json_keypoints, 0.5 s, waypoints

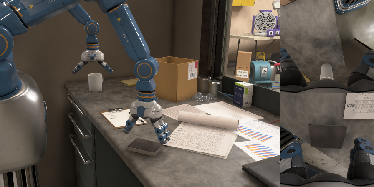R 474 -276 64, -1 0 -100, 62 -78 -1, 115, tips 0 -72 115, 15 70 117, -15 70 118. L 462 312 156, -1 0 -100, -97 24 0, 115, tips 0 91 100, 15 -91 103, -15 -90 104. Camera 65 -1131 464, 40 88 -27, 91 -41 1
{"right": {"points": [474.5, -275.8, 184.3, 431.6, -222.9, 64.8, 515.5, -328.2, 63.9], "thumb": [0.0, -72.1, 115.5], "index": [15.3, 70.0, 117.4], "middle": [-15.1, 70.3, 117.7]}, "left": {"points": [462.6, 311.6, 275.9, 396.8, 328.0, 156.3, 527.3, 295.1, 155.6], "thumb": [0.0, 91.5, 100.1], "index": [15.4, -91.3, 102.5], "middle": [-15.1, -89.7, 104.2]}}

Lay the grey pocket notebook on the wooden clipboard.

{"right": {"points": [475.7, -273.7, 144.5, 435.0, -220.1, 24.5, 517.9, -326.1, 24.5], "thumb": [0.0, -72.8, 115.2], "index": [15.3, 69.6, 117.7], "middle": [-15.1, 70.7, 117.5]}, "left": {"points": [462.9, 311.6, 275.7, 397.0, 327.9, 156.1, 527.5, 295.1, 155.4], "thumb": [0.0, 91.7, 100.3], "index": [15.6, -90.9, 102.3], "middle": [-15.1, -91.4, 102.0]}}
